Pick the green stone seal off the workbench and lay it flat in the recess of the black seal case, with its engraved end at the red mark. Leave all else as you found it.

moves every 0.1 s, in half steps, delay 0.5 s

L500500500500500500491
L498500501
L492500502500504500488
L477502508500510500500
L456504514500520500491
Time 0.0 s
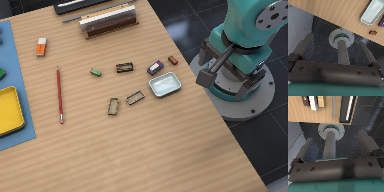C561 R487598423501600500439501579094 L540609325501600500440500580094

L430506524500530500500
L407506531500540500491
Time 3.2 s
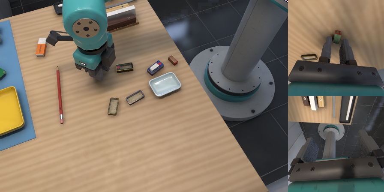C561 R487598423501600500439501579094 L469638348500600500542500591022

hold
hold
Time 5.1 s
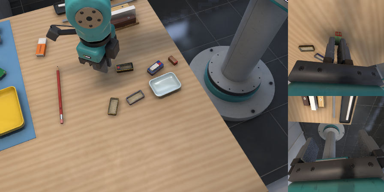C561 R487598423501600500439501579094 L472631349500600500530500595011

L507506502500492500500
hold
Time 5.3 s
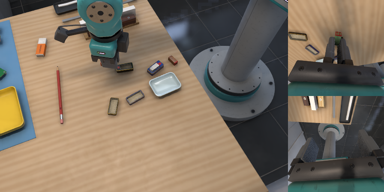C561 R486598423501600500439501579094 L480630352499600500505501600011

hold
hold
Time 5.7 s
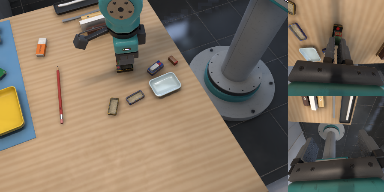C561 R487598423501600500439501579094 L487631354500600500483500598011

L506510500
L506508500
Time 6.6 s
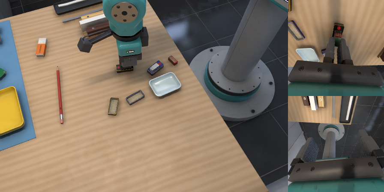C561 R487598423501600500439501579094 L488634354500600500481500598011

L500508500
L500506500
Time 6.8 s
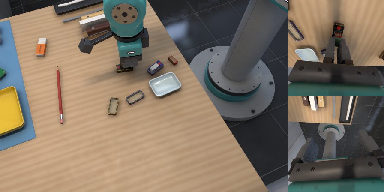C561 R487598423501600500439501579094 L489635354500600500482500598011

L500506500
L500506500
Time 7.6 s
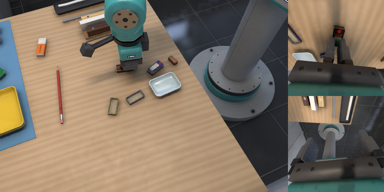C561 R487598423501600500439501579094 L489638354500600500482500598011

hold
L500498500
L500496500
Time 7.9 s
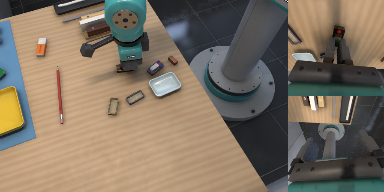C561 R487598423501600500439501579094 L489638354500600500482500598012

L500482500500500500508
L502464499
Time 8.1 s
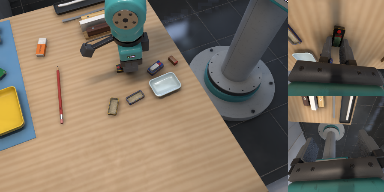C561 R487598423501600500439501579094 L489638354500600500482500598022

L507446502500500500519
L514434506
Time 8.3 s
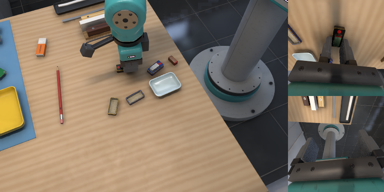C561 R487598423501600500439501579094 L489638354500600500482500598022

L522432511500500500515
L529442513
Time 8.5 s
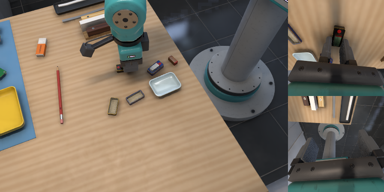C561 R487598423501600500439501579094 L489638354500600500482500598022

L526456511500500500509
L517474508
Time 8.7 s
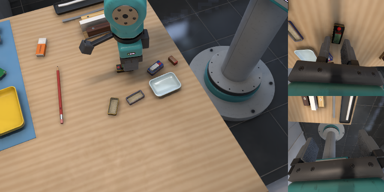C561 R487598423501600500439501579094 L489634354500600500482500598030

L509490502
hold
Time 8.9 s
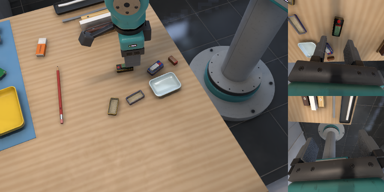C561 R487598423501600500439501579094 L490627355500600500482500598042

L500500500
hold
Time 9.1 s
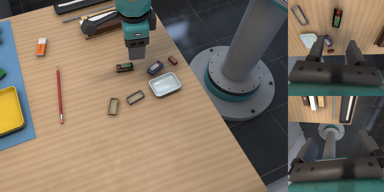C561 R487598423501600500439501579094 L493620356500600500482500598053

hold
hold
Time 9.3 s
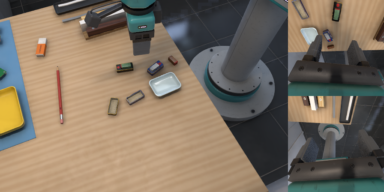C561 R487598423501600500439501579094 L495617357500600500482500598060

hold
hold
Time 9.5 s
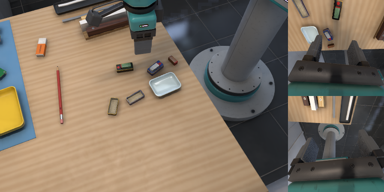C561 R487598423501600500439501579094 L496617357500600500482500598060

hold
hold
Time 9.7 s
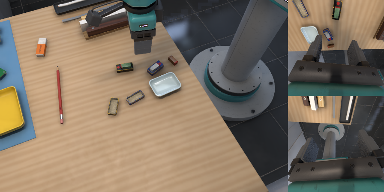C561 R487598423501600500439501579094 L496617357500600500482500598060

hold
hold
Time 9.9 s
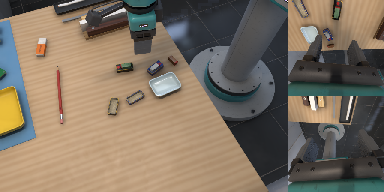C561 R487598423501600500439501579094 L496617357500600500482500598060

hold
hold
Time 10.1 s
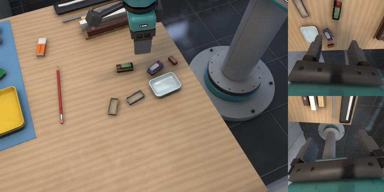C561 R487598423501600500439501579094 L496617357500600500482500598060

done
